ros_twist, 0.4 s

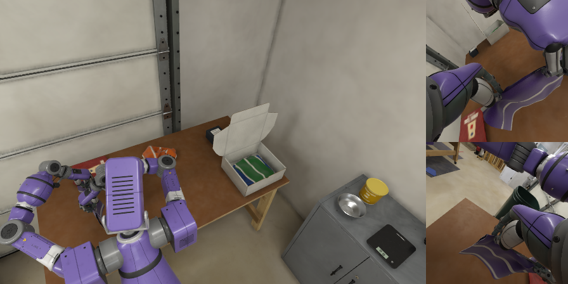R 386 118 254, -1 -1 -100, 0 100 -1, 0, tips 12 46 121, 21 56 124, 3 57 124, -13 52 122. L 530 114 253, 0 0 -100, 1 100 0, 0, tips 16 -45 122, 23 -57 125, 2 -54 124, -13 -50 122. Base. Camera -423 19 1390, 58 -41 -70, -51 -86 8

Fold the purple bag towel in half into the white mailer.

right_twist: {linear: {x: 0.000, y: 0.000, z: 0.000}, angular: {x: 0.00, y: 0.00, z: 0.00}}
right_gripper: {position: 0.000}
right_thumb: {thumb_x: 0.000, thumb_y: 0.000, thumb_z: 0.000}
right_index: {index_x: 0.000, index_y: 0.000, index_z: 0.000}
right_middle: {middle_x: 0.000, middle_y: 0.000, middle_z: 0.000}
right_ring: {ring_x: 0.000, ring_y: 0.000, ring_z: 0.000}
left_twist: {linear: {x: 0.000, y: 0.000, z: 0.000}, angular: {x: 0.00, y: 0.00, z: 0.00}}
left_gripper: {position: 0.000}
left_thumb: {thumb_x: 0.000, thumb_y: 0.000, thumb_z: 0.000}
left_index: {index_x: 0.000, index_y: 0.000, index_z: 0.000}
left_middle: {middle_x: 0.000, middle_y: 0.000, middle_z: 0.000}
left_ring: {ring_x: 0.000, ring_y: 0.000, ring_z: 0.000}
cmd_vel: {linear: {x: -0.033, y: -0.152}, angular: {z: 0.001}}
